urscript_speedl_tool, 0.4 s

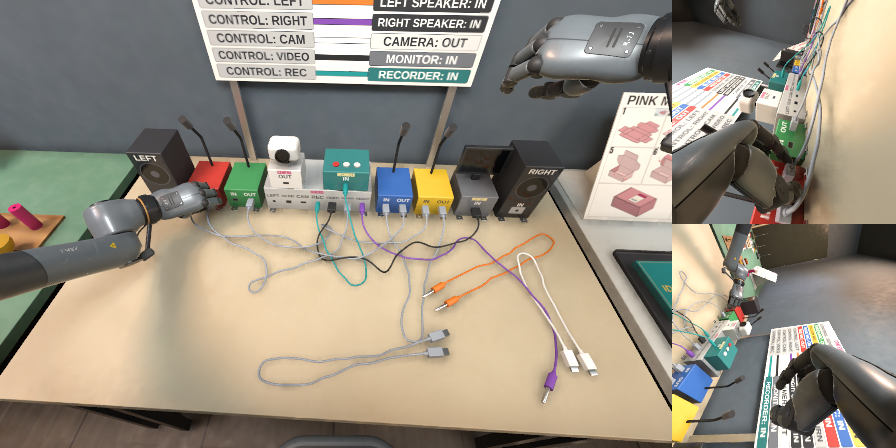R 268 206 427, 2 69 72, -93 -26 27, 11, tips 16 27 123, 25 65 125, 6 44 74, -13 41 67. L -322 563 543, 15 69 71, -89 40 -20, 13, tips 21 -24 124, 25 -65 125, 6 -44 74, -13 -40 66. Base. Head 0 50. Camera 599, 0 77 64, 100 0 0

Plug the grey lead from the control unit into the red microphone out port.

speedl(in_tool([0.000, 0.000, 0.000, 0.00, 0.00, 0.00]), a=5) # right
rq_move(227) # right
set_thumb([0.000, 0.000, 0.000]) # right
set_index([0.000, 0.000, 0.000]) # right
set_middle([0.000, 0.000, 0.000]) # right
set_ring([0.000, 0.000, 0.000]) # right
speedl(in_tool([0.005, 0.000, -0.012, -0.21, -0.15, 0.23]), a=5) # left
rq_move(226) # left
set_thumb([-0.012, -0.009, 0.000]) # left
set_index([0.000, 0.000, 0.000]) # left
set_middle([0.000, 0.000, 0.003]) # left
set_ring([0.000, 0.000, 0.000]) # left
set_base([0.000, 0.000, 0.000])
set_head([0.00, 0.00])
